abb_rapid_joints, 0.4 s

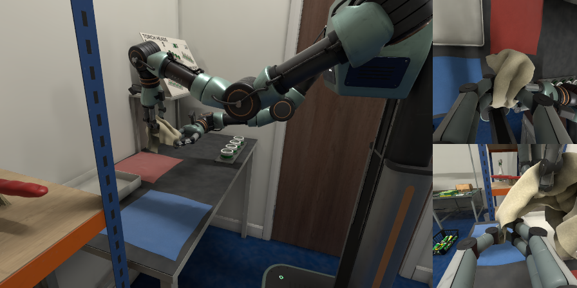R joints 27 -7 55 79 -76 -7, 585 54 931, 16 98 -12, 99 -16 0, 0, tips 0 -6 145, 12 3 147, -12 0 146. L joints 49 -11 63 10 -106 96, 648 73 998, 7 -31 -95, -10 -95 30, 0, tips 0 8 146, 12 -7 148, -12 -6 147. Torso joints 761. Base. Camera 237 770 1216, 26 -90 -34, -96 -28 3
T_ROB_R: MoveAbsJ [26.5,-6.8,54.6,78.7,-76.1,-7.5], vmax, fine, tool0;
T_ROB_R: g_MoveTo 0.0;
T_ROB_R: Set_thumb [0.0,-6.4,144.8];
T_ROB_R: Set_index [11.5,2.6,146.8];
T_ROB_R: Set_middle [-11.5,-0.1,146.3];
T_ROB_L: MoveAbsJ [49.1,-11.0,63.4,10.4,-106.1,96.3], vmax, fine, tool0;
T_ROB_L: g_MoveTo 0.0;
T_ROB_L: Set_thumb [0.0,8.5,146.2];
T_ROB_L: Set_index [11.5,-7.2,147.6];
T_ROB_L: Set_middle [-11.5,-6.5,147.2];
Set_torso [760.6];
Set_base [0.0,0.0,0.0];

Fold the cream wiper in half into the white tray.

T_ROB_R: MoveAbsJ [26.4,-6.8,55.7,77.7,-76.3,-6.2], vmax, fine, tool0;
T_ROB_R: Set_thumb [0.0,21.5,126.8];
T_ROB_R: Set_index [11.5,-21.9,131.7];
T_ROB_R: Set_middle [-11.5,-23.1,132.3];
T_ROB_L: MoveAbsJ [48.7,-10.5,63.6,10.4,-105.7,95.3], vmax, fine, tool0;
T_ROB_L: Set_thumb [0.0,-23.3,125.4];
T_ROB_L: Set_index [11.5,19.2,132.9];
T_ROB_L: Set_middle [-11.5,17.9,132.8];
Set_base [0.2,0.0,0.0];
